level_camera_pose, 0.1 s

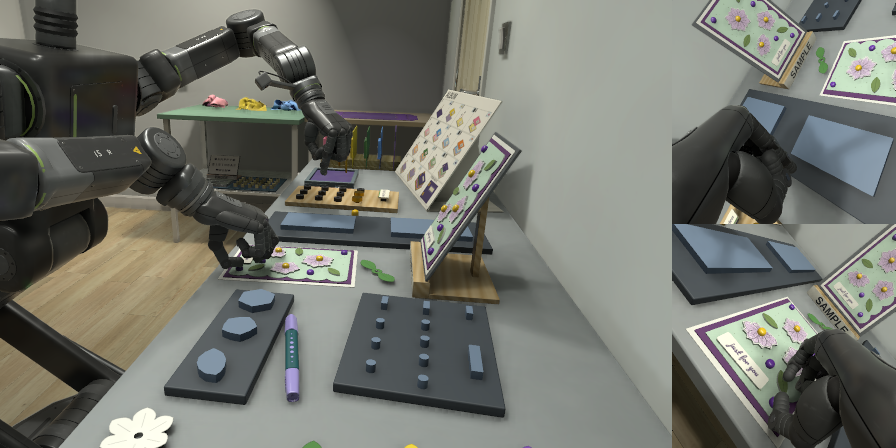R -129 317 707, 13 99 5, 94 -14 32, 5, tips 18 33 107, 18 62 108, 7 43 74, -10 40 66, -21 40 59. L -16 212 962, 0 100 -1, -74 0 67, 0, tips 21 -44 80, 18 -46 124, 7 -44 75, -10 -40 66, -22 -39 60. Base. Camera 325, 1 32 95, 100 -3 0
R468579427513599505594486532005t500500500i500500500m500500500r500500500l500500500 L496553491500600499426500567000t500500500i500500500m500500500r500500500l500500500 B500500500

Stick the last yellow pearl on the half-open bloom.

R469577427513599505594486532006t500499500 Lt500499500i500498501
